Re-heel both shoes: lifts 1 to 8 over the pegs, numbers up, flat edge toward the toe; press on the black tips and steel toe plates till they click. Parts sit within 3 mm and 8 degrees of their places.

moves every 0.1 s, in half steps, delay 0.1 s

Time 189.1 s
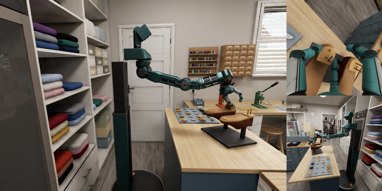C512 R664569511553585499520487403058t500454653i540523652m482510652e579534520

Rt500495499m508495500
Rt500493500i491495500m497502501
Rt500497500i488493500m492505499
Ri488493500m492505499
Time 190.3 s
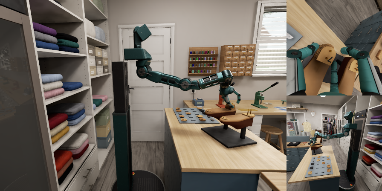C512 R664570511553585499521487403061t500444653i525514653m472516654e579534520

hold
hold
R500470510500496500500
R500446527500492500500
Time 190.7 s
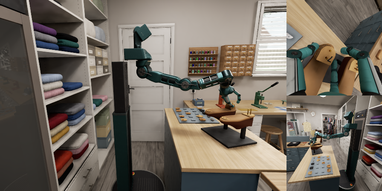C512 R664569511552585500521487403057t500444653i525514653m477513653e579534520

R503450560501486496500m501499499
R508474594501480494500m504498498
R511494615500474490500m506496497
R513502616501472486500m502499500
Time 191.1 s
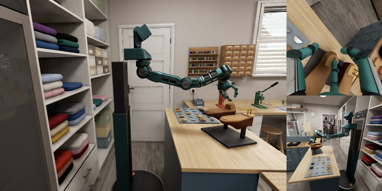C512 R665561522554584505529486405057t500444653i525514653m477513653e581533525

R510508611502472484500m499500501
R507508608500470482500
R505508608499466479500
R505510608495462478500
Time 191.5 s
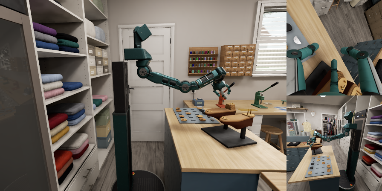C512 R668562549562576519549481415056t500444653i525514653m479512653e581541535

R507516606485456474500
R508522600474450468500
R509526578467448466500
R509530553460450469500
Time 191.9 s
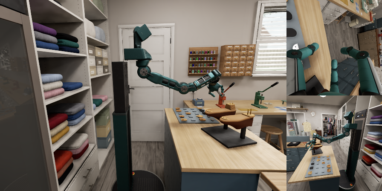C512 R669565571569566531567459439056t500444653i525514653m478512653e581545546

R508530530454452469500
R504530519451452473500
R500530508450450477500
R498532502449450482500
